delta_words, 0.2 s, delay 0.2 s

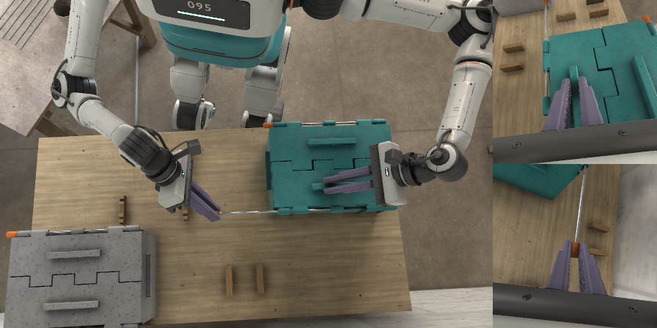R -74 924 110, 50 77 -39, 3 -47 -88, 13. L 200 902 171, -71 71 -3, -4 1 100, 13. Base. Camera 1074, 0 97 24, 100 0 0

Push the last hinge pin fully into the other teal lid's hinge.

R right 73 up 1 away 3 tipright 1 close 13 L left 1 down 4 away 1 tipaway 0 close 13
